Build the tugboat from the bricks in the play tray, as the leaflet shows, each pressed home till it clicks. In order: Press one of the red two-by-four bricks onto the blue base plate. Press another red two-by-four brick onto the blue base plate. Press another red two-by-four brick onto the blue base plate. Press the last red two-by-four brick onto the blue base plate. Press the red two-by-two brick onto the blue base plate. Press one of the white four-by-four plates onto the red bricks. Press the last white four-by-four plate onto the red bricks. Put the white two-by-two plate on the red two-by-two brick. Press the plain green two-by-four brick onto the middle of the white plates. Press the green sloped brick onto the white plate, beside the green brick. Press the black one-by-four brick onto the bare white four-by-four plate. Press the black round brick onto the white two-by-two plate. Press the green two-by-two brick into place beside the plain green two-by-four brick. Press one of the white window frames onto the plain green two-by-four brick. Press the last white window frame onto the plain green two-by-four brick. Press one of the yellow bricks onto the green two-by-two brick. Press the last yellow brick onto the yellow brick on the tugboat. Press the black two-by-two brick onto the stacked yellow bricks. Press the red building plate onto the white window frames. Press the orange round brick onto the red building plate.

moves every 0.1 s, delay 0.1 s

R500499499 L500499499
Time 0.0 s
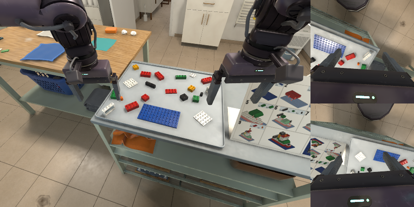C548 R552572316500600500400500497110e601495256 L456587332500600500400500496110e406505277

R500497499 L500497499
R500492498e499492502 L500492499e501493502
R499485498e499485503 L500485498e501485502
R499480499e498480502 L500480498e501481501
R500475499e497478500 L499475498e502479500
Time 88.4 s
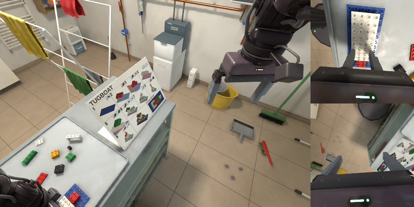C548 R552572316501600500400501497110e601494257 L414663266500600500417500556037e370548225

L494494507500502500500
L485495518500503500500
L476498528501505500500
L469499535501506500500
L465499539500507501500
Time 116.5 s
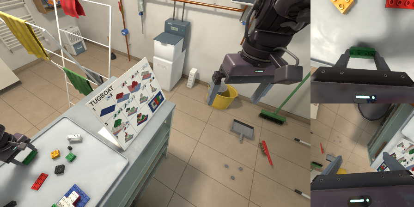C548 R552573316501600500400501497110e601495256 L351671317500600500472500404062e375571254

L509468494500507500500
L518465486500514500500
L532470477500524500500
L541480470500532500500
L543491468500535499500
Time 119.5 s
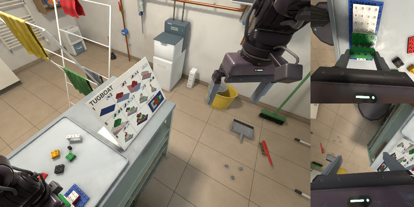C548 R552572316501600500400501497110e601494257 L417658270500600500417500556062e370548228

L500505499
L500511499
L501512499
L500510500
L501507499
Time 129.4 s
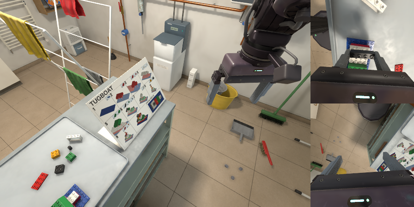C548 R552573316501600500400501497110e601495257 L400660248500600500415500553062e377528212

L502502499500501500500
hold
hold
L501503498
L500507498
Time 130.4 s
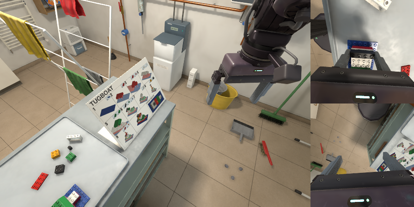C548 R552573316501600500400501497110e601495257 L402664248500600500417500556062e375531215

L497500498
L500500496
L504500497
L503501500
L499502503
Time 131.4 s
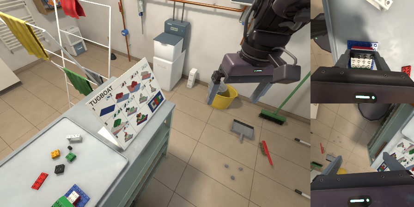C548 R552573317500600500400500497110e600495258 L401665248500600500417500555062e374532216

L500501500
hold
L500500500
hold
hold
L500500500500500500513
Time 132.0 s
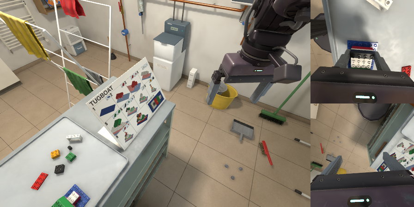C548 R552573316501600500400501497110e601495257 L402665247500600500417500555062e374532216

hold
hold
hold
hold
L501500499
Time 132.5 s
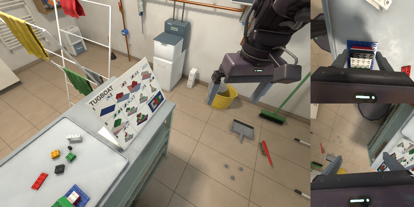C548 R552573316501600500400501497110e601495257 L402665248500600500417500555076e375532216

hold
hold
L501496499
L501491499
L501483499
L501472498
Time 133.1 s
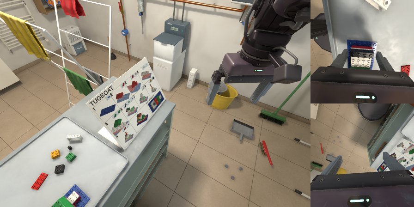C548 R552573316501600500400501497110e601495257 L402663248500600500417500555075e375530215

L500470510501498500500
L499479530500494500500e498506497
L497489544500492500500e487526511
L495496550500491500500
L495499551500490500500
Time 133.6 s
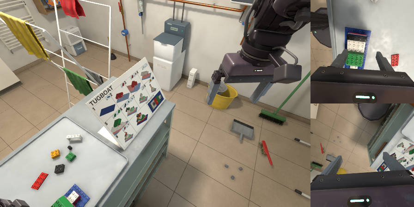C548 R552573316500600500400500497110e600495258 L401651260500600500413500549075e376529212

L496500550500490500500
L497499550500491501500
L498499549500491501500
L497499549500491500500
L496499550500491500500
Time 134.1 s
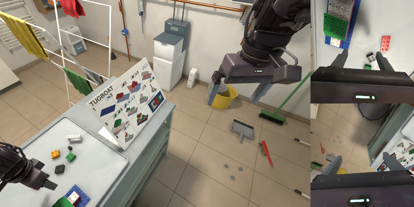C548 R552573316501600500400501497110e601495257 L399651288500600500405500532075e370548229

L497500550500491500500
L497501549501491501500
L497504547501491501500
L497509543500491500500e512520538
L498514535500493500500e512513534
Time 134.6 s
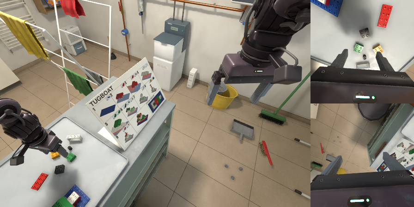C548 R552573316501600500400501497110e601495256 L396652316500600500401500515075e373565248

L499517524501496501500
L499516512501498501500
L500512504
L500507500
hold
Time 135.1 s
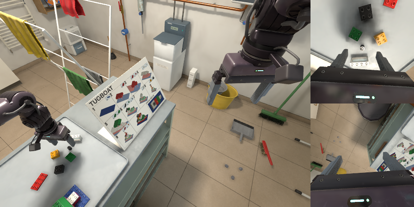C548 R552572316501600500400501497110e601495256 L395660328500600500400500507075e377571259

hold
hold
L501502500500499500460
L501507500500500500460
L501513500500500500460
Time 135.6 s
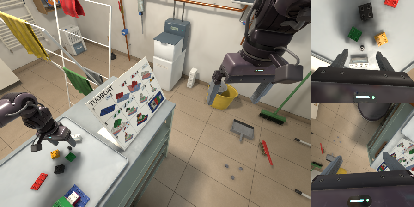C548 R552572316501600500400501497110e601495256 L395662328500600500400500507075e377571260

L501518500
L502518499500500500460
L501514499500501501471
L501509499
L501505499501500500500
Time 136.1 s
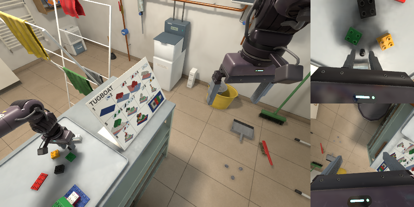C548 R552572316501600500400501497110e601495256 L395671328500600500400500507030e379575261

hold
hold
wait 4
L501499498500500500470
hold
hold
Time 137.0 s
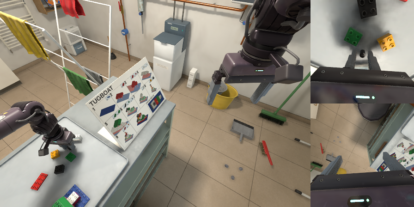C548 R552572316501600500400501497110e601495256 L395672328500600500400500507030e379575261

hold
hold
hold
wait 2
L501495499
L501490499
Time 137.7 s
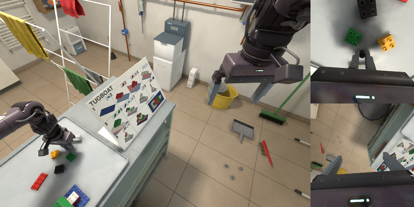C548 R552572316501600500400501497110e601495256 L395672328500600500400500507014e379575261

L502481495500501500500
L507471488500503500500
L513470476500506500500
L520478463499510500500
L525488454499513500500
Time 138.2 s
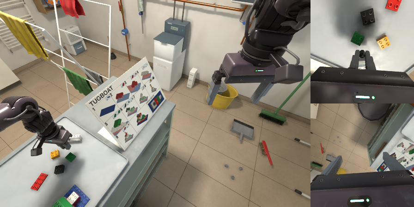C548 R552572316501600500400501497110e601495256 L398661323500600501401500512014e376570256

L527495452500514500500
L527499451500513500500
L527500452500513500500
L526500453499513500500
L525500454499513499500
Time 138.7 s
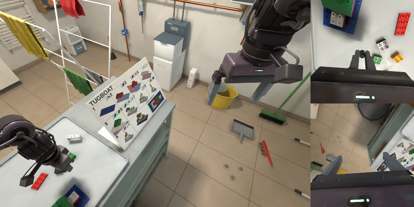C548 R552572316501600500400501497110e601495257 L412658297499600501407499537014e371562242

L523501459500512499500
L519502467500509500500
L513503477500506500500
L507506486500504500500
L503505494
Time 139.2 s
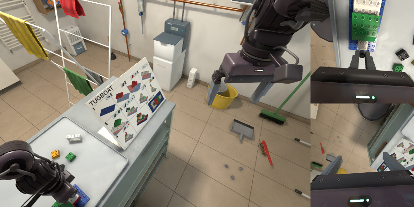C548 R552572316501600500400501497110e601495257 L423659278500600500416500554014e370558237

L501502498
hold
hold
L501504499
L501508499
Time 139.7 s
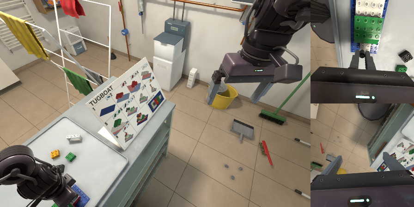C548 R552572316501600500400501497110e601495257 L424661276500600500417500556014e370559237

L501508499
L501506500
L502503502
L502502503
L499502501
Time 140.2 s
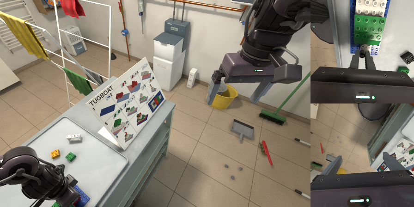C548 R552573316500600500400500497110e601495257 L424663277499600500417499556014e370561238

L496502498
L500502497
L504502497
L503501501
L499501503
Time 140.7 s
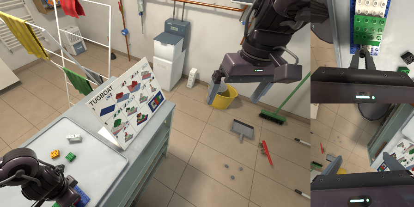C548 R552572316501600500400501497110e601494257 L424664276499600500417499556014e370560237

L499503502
L500506499
hold
hold
L500503498
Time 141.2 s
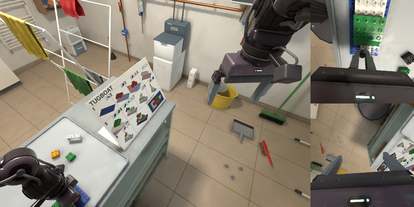C548 R552573316500600500400500497110e600495257 L423665277499600501417499556014e370561238

L500501498
hold
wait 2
L501501498500500500531
hold
hold
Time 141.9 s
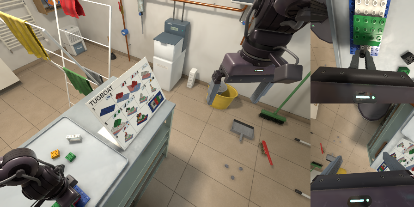C548 R552572316501600500400501497110e601495257 L424664276500600501417499556014e370561238

hold
hold
hold
hold
L500498499
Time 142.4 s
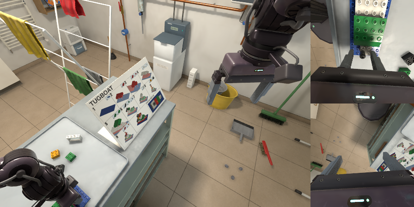C548 R552572316501600500400501497110e601495257 L424665276500600500417500556045e370561238

L500495499
L500491499
L497487504
L493483512
L487485524499499500500
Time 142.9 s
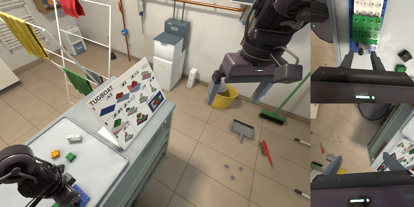C548 R552572316501600500400501497110e601495257 L423660278500600500417500556045e370559237

L479493537499498500500
L475498544500498500500
L474499546500498500500e503510519
L474499544500498500500
L476499542501498500500
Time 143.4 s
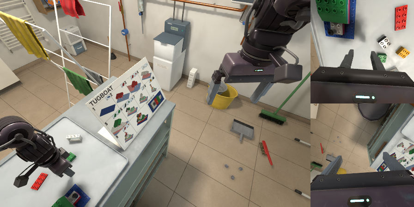C548 R552572316501600500400501497110e601495256 L410657300500600500415501553045e371562242

L479501536
L483504529500499501500
L490507519500499501500
L495508509
L498506502
